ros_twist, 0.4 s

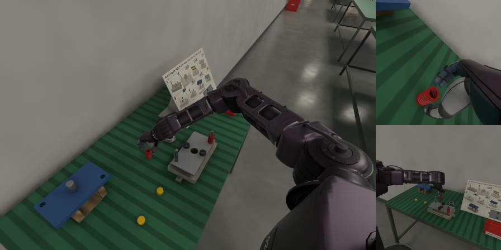R 575 -277 853, 1 0 -100, 100 -6 1, 41, tips 12 12 104, 20 66 105, 6 66 105, -9 33 55, -18 33 50. Base. Camera 231 115 1493, 28 -67 -69, -90 -43 5

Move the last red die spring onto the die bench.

twist: {linear: {x: -0.119, y: -0.092, z: 0.097}, angular: {x: 0.00, y: 0.00, z: 0.00}}
gripper: {position: 0.041}
thumb: {thumb_x: 0.000, thumb_y: 0.000, thumb_z: 0.000}
index: {index_x: 0.000, index_y: 0.000, index_z: 0.000}
middle: {middle_x: 0.000, middle_y: 0.000, middle_z: 0.000}
ring: {ring_x: 0.000, ring_y: 0.000, ring_z: 0.000}
little: {little_x: 0.000, little_y: 0.000, little_z: 0.000}
cmd_vel: {linear: {x: 0.000, y: 0.000}, angular: {z: 0.000}}
